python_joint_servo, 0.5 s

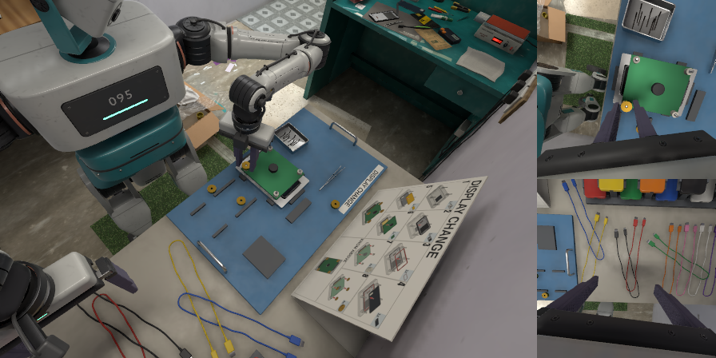R joints 111 46 -88 95 106 -106 51, 460 -241 1058, 0 0 -100, 0 -100 0, 128. L joints 84 57 -74 136 95 -100 -164, 311 205 928, 0 0 -100, 89 45 0, 31. Torso joints 324. Base. Camera 661 -81 1598, -35 39 -85, 65 76 8
right.servo_j([1.931, 0.809, -1.528, 1.651, 1.851, -1.848, 0.887])
right.gripper.move(0.128)
left.servo_j([1.463, 0.997, -1.294, 2.373, 1.662, -1.741, -2.869])
left.gripper.move(0.031)
torso.move(0.324)
base.move(0.000, 0.000, 0.000)

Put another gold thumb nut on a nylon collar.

right.servo_j([1.929, 0.811, -1.529, 1.654, 1.850, -1.846, 0.887])
left.servo_j([1.547, 0.837, -1.314, 2.351, 1.725, -1.752, -2.185])
left.gripper.move(0.038)
torso.move(0.325)
